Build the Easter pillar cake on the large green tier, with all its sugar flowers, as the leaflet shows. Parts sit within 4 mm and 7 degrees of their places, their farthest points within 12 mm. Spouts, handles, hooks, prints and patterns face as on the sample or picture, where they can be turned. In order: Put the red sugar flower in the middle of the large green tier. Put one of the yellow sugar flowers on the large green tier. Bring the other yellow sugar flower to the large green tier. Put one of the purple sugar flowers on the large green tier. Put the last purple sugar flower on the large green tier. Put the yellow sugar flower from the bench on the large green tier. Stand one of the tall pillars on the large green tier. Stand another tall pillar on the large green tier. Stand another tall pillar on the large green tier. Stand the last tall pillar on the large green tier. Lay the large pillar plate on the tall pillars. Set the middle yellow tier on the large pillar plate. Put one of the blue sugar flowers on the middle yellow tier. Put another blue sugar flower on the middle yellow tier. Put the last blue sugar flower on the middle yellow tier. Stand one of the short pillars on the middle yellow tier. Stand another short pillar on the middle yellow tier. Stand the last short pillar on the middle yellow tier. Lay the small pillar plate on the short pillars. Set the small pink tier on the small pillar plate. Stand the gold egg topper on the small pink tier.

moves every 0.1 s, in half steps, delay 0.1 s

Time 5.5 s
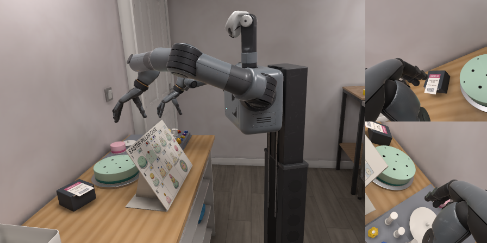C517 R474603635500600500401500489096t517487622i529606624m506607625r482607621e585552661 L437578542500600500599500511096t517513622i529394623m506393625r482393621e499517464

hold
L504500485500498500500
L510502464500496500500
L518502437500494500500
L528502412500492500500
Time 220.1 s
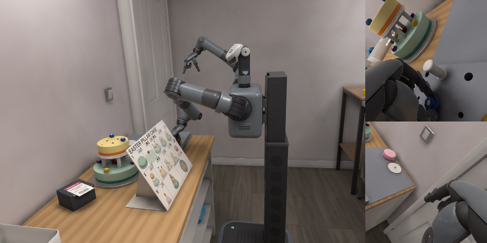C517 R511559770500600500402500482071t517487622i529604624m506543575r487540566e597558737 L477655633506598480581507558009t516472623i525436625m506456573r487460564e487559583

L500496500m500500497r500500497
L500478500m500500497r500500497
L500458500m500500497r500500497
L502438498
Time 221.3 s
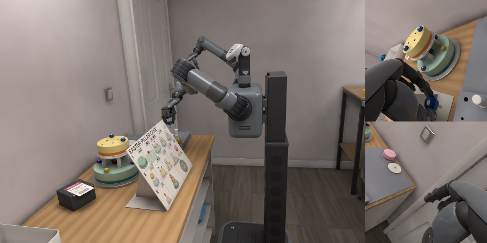C517 R512559770500600499402500482071t517487622i529604624m506543575r487540566e597558737 L472611629506598481581507558008t515471623i525436624m506456564r487458557e497535567

L405468432498496500500
L403484430498496500500
L401492430e498516458
L401494428500498502500e497516464
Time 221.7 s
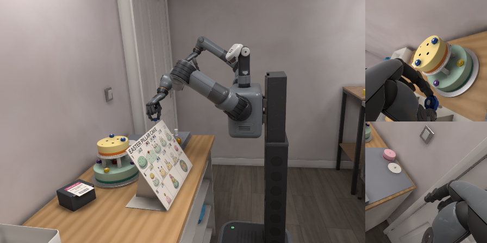C517 R511559770500600500402500482071t517487622i529604624m506543575r487540566e597558737 L452602615507598481580506560008t515471623i525436624m506455564r487458556e497537555

L401494428500498502500e495518470
L401496428500498502500e491520478
L401496430500498502500e489520486
L399496430500498502500
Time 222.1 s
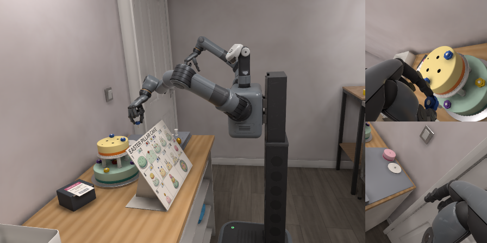C517 R511559770500600500402500482071t517487622i529604624m506543575r487540566e597558737 L430601600507598481579506561008t515471623i525436624m506455564r487458556e496541548

L401494432500498502500
L405496432500496502500
L411498436
L426502449500498502500t505485496r500499500
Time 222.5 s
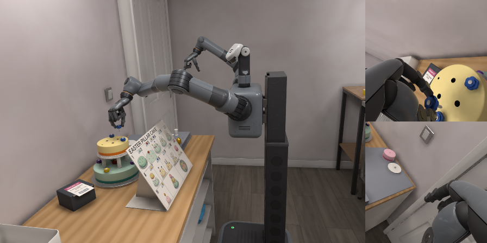C517 R511559770500600500402500482071t517487622i529604624m506543575r487540566e597558737 L409600584508598481577506563008t515471623i525436624m506455564r487458556e493546548

L443506464
L457514474
L465520479500500502500
L475528485
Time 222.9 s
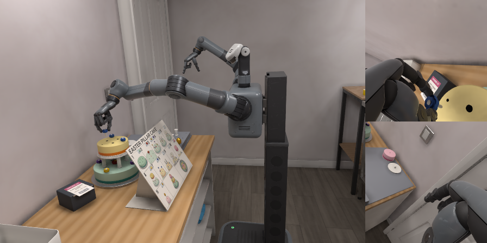C517 R511559770500600500402500482071t517487622i529604624m506543575r487540566e597558737 L395601575508598481576506564009t516471623i525436625m506455564r486457556e489552551

L486532491
L494520496
L498506498
hold
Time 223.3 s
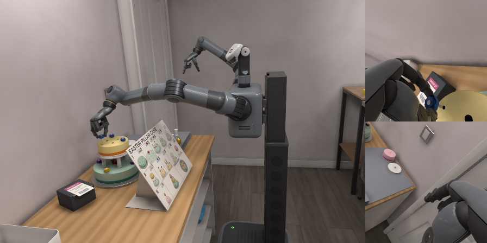C517 R511559770500600500402500482071t517487622i529604624m506543575r487540566e597558737 L391607572507598481576507564009t516471623i525436625m506455564r486457556e487556552

hold
L500506496502500498500
L498510492
L498512492502500498500
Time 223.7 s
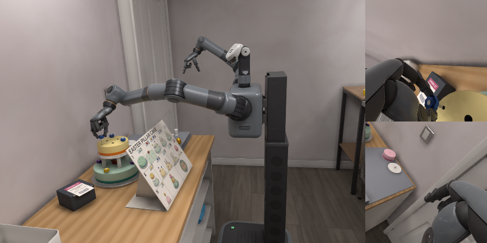C517 R511559770500600500402500482071t517487622i529604624m506543575r487540566e597558737 L391607572508598482576506564009t516471623i525436625m506455564r486457556e487556552

L498510496
L500508500
L500506502
L500504500
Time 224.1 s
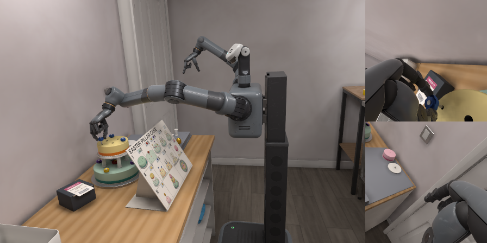C517 R511559770500600500402500482071t517487622i529604624m506543575r487540566e597558737 L391609571509598482576505564009t516471623i525436625m506455564r486457556e487557552

hold
hold
hold
L500508500500502500500
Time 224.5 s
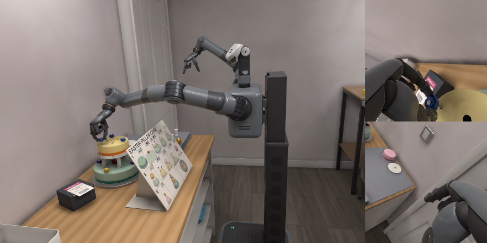C517 R511559770500600500402500482071t517487622i529604624m506543575r487540566e597558737 L391610571509598482576505564009t516471623i525436625m506455564r486457556e487557552

L500514500500504500500
L502518500
L500520500500504498500
L500522500
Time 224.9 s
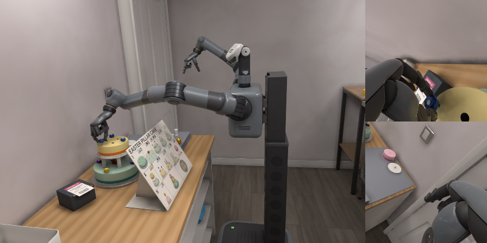C517 R511559770500600500402500482071t517487622i529604624m506543575r487540566e597558737 L391612571508598482578505563009t516471623i525436625m506455564r486457556e487558551

L500520500
L500514500500500500500
hold
L500506500
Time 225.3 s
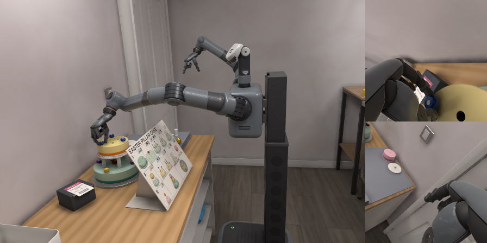C517 R511559770500600500402500482071t517487622i529604624m506543575r487540566e597558737 L391615571508598482578505562009t516471623i525436625m506455564r486457556e487559550

hold
Lt503488497i499511497
L500502500t501496499i500504499
L500500500t500501500i500499500
Lt500502500i500499500
L500496500t500502500i500498500
L500478500t500502500i500498500e504486506
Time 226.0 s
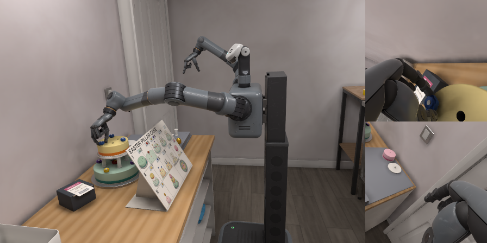C517 R511559770500600500402500482071t517487622i529604624m506543575r487540566e597558737 L391615571508598482578505562011t516473623i525434625m506455564r486457556e487559550

L502456504t501506500i501494500m500500502r500501502
L513440517m500501506r500501505
L529440533t501502500i500498500m500500506r500501505
L548464558502504502500t500501500i500499500m500500506r500501505
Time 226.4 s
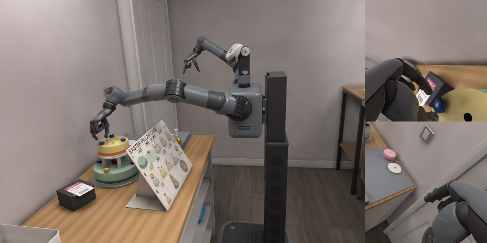C517 R511559770500600500402500482071t517487622i529604624m506543575r487540566e597558737 L392607572508598482578505562018t516478623i526429625m506456566r487458558e488555551

L565494579504508502500m500500506r500501505e516472491
L572518589504510502500r500501504e512478496
L572532593502508502500r500501503e506488504
L572538593502508502500r500501502e499492514
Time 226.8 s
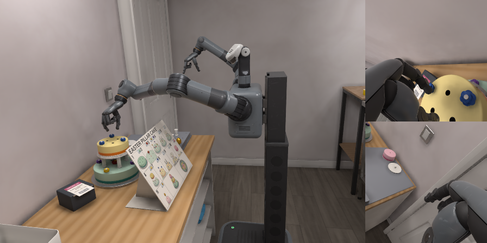C517 R511559770500600500402500482071t517487622i529604624m506543575r487540566e597558737 L405604588505598484581505558019t517478623i526429625m506456573r487459565e491549549

L572540593504508502500m500500501e497494520
L574538591504508500500e497496528
L574536591504508500500e495498536
L574536593504508502500e492502544
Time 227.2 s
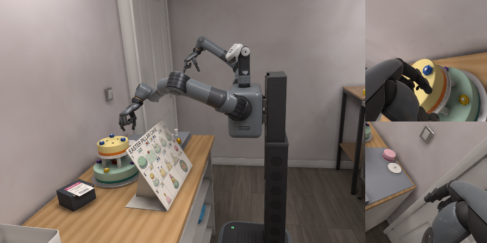C517 R511559770500600500402500482071t517487622i529604624m506543575r487540566e597558737 L421612608503599485585506553019t517478623i526428625m506456575r487460567e491548554

L574538593502508502500e492504550
L574540591502508502500e492506556
L572538591504508502500e494508560
L572538591504508502500e497510566
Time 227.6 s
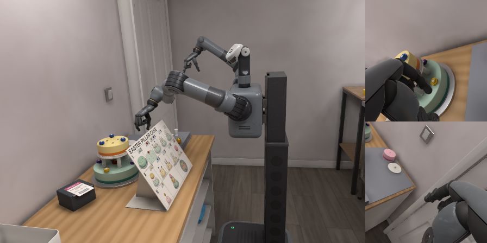C517 R511559770500600500402500482071t517487622i529604624m506543575r487540566e597558737 L439621631499599487588507547019t517478623i526428625m506456575r487460567e489549568

L574538593504508500500e499516570
L574536593504508502500e503518574
L574538591504508502500e507522578
L572536589504508502500e513522579
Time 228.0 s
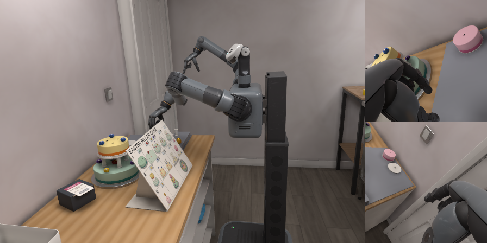C517 R511559770500600500402500482071t517487622i529604624m506543575r487540566e597558737 L453629649497599489590507543019t517478623i526428625m506456575r487460567e489551580

L569536583502508502500e517524575
L557530568502508502500e517522563
L544528554504506500500
L528528537504504500500
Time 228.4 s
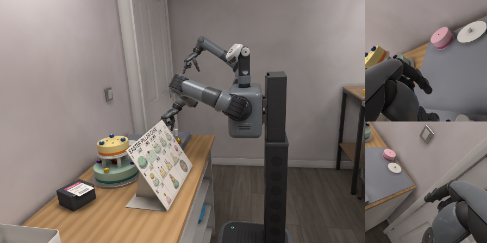C517 R511559770500600500402500482071t517487622i529604624m506543575r487540566e597558737 L469637669495599491593508537019t517478623i526428625m506456575r487460567e493558599

L519528523
L510516510
hold
L500500500
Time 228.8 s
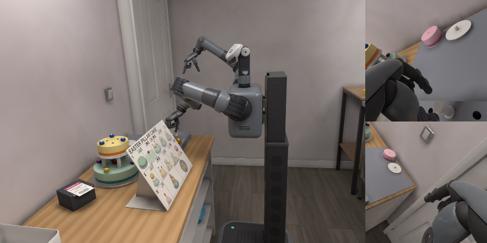C517 R511559770500600500402500482071t517487622i529604624m506543575r487540566e597558737 L472642673495600492593508536019t517478623i526428625m506456575r487460567e494560602

hold
L498502500
L498512500
L498526500
L498532500
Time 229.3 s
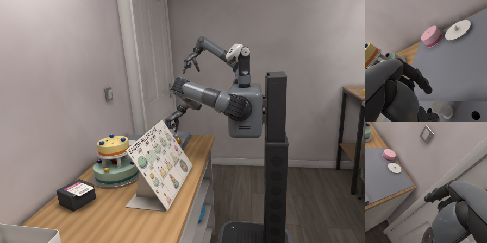C517 R511559770500600500402500482071t517487622i529604624m506543575r487540566e597558737 L472643673495600493593508536019t517478623i526428625m506456575r487460567e494561602

L500530502t500497500i500502500
L500524500t500492500i499508500
L500516500t500488500i499512500
L500508500t500489500i499512500
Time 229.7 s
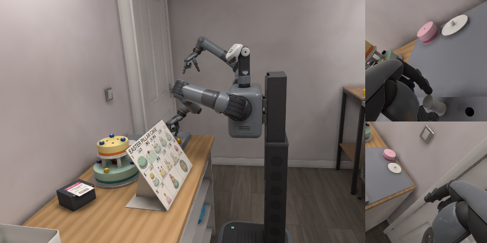C517 R511559770500600500402500482071t517487622i529604624m506543575r487540566e597558737 L472649674495600492593508536016t517476624i526431625m506456575r487460567e494565604

Lt501498499i500503499
Lt501492498i499508497m500500498r500499498
Lt502486495i499514494m500500497r500500497
Lt502483495i499516494
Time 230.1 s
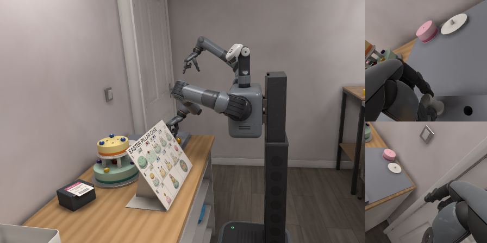C517 R511559770500600500402500482071t517487622i529604624m506543575r487540566e597558737 L472650674495600493593508536004t517468623i525439624m506456574r487460566e493566604

Lt503483495i499516494m500500497r500500497
Lt503484495m500500497r500500497
Lm500500497
L500496500m500500497r500500497
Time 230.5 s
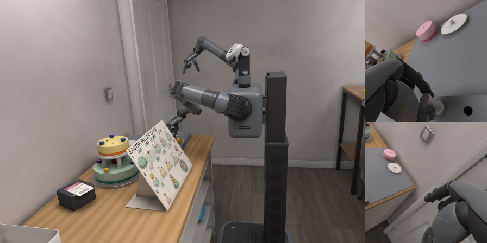C517 R511559770500600500402500482071t517487622i529604624m506543575r487540566e597558737 L472650674495600493593508536002t515467623i525440624m506456571r487460562e493566604

L500478500
L498458498m500500497r500500497e504470492
L493444488
L481436475t505485495m500500497r500499498
